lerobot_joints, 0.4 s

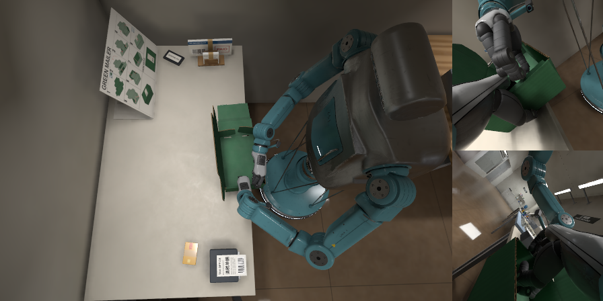R joints 21 10 -52 91 60 -37 -58, 363 125 72, 24 46 -85, 2 88 48, 15, tips 17 26 106, 17 68 106, 6 44 74. L joints 32 36 -51 89 74 -58 -55, 405 141 15, 0 0 -100, -12 99 0, 8, tips 14 -35 124, 21 -55 123, 4 -60 123. Torso joints 383. Base. Camera 520 364 1218, -3 -32 -95, -100 2 3
{"right_j1.pos": 20.7, "right_j2.pos": 9.8, "right_j3.pos": -52.0, "right_j4.pos": 91.3, "right_j5.pos": 60.3, "right_j6.pos": -36.9, "right_j7.pos": -58.5, "right_grip.pos": 15, "right_thumb_x.pos": 17.1, "right_thumb_y.pos": 26.4, "right_thumb_z.pos": 106.3, "right_index_x.pos": 17.3, "right_index_y.pos": 68.5, "right_index_z.pos": 105.5, "right_middle_x.pos": 6.3, "right_middle_y.pos": 43.6, "right_middle_z.pos": 74.0, "left_j1.pos": 31.8, "left_j2.pos": 36.2, "left_j3.pos": -50.7, "left_j4.pos": 88.8, "left_j5.pos": 74.3, "left_j6.pos": -58.4, "left_j7.pos": -55.3, "left_grip.pos": 8, "left_thumb_x.pos": 14.4, "left_thumb_y.pos": -34.5, "left_thumb_z.pos": 124.1, "left_index_x.pos": 20.6, "left_index_y.pos": -54.8, "left_index_z.pos": 123.0, "left_middle_x.pos": 4.4, "left_middle_y.pos": -59.8, "left_middle_z.pos": 123.3, "t1.pos": 383.3, "forward.pos": 0.0, "left.pos": 0.0, "turn_left.pos": 0.0}

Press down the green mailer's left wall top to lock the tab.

{"right_j1.pos": 21.2, "right_j2.pos": 10.8, "right_j3.pos": -51.0, "right_j4.pos": 96.2, "right_j5.pos": 55.5, "right_j6.pos": -41.6, "right_j7.pos": -52.0, "right_grip.pos": 31, "right_thumb_x.pos": 15.6, "right_thumb_y.pos": 17.0, "right_thumb_z.pos": 106.8, "right_index_x.pos": 14.6, "right_index_y.pos": 81.6, "right_index_z.pos": 111.1, "right_middle_x.pos": 6.3, "right_middle_y.pos": 43.8, "right_middle_z.pos": 73.6, "left_j1.pos": 31.6, "left_j2.pos": 35.7, "left_j3.pos": -51.2, "left_j4.pos": 87.5, "left_j5.pos": 73.5, "left_j6.pos": -58.0, "left_j7.pos": -55.8, "left_grip.pos": 0, "left_thumb_x.pos": 15.9, "left_thumb_y.pos": -44.0, "left_thumb_z.pos": 121.3, "left_index_x.pos": 21.2, "left_index_y.pos": -54.7, "left_index_z.pos": 123.0, "left_middle_x.pos": 4.4, "left_middle_y.pos": -61.4, "left_middle_z.pos": 124.4, "t1.pos": 382.3, "forward.pos": -0.1, "left.pos": 0.1, "turn_left.pos": 0.0}
